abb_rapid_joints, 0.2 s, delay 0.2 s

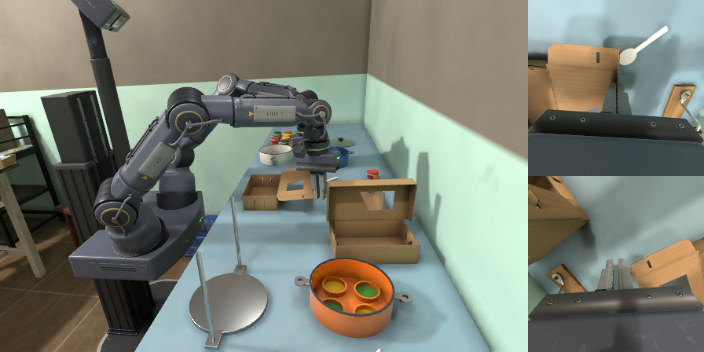R joints -17 48 1 55 -25 82 -44, 607 -113 84, 6 -7 -100, -91 41 -9, 7. L joints -7 45 21 64 -36 79 -59, 589 99 81, 10 0 -100, 100 0 10, 1. Torso joints 353. Base. Camera 575 -883 457, -14 92 -38, 99 13 -6
T_ROB_R: MoveAbsJ [-17.0,48.2,1.2,54.6,-25.1,81.9,-43.7], vmax, fine, tool0;
T_ROB_R: g_MoveTo 6.9;
T_ROB_L: MoveAbsJ [-7.1,44.8,21.2,63.9,-36.3,78.6,-59.2], vmax, fine, tool0;
T_ROB_L: g_MoveTo 0.8;
Set_torso [352.8];
Set_base [0.0,0.0,0.0];

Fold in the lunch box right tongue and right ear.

T_ROB_R: MoveAbsJ [-17.8,45.0,3.5,62.1,-30.9,80.0,-60.8], vmax, fine, tool0;
T_ROB_R: g_MoveTo 8.4;
T_ROB_L: MoveAbsJ [-7.1,44.8,21.2,63.9,-36.4,78.5,-59.1], vmax, fine, tool0;
T_ROB_L: g_MoveTo 0.0;
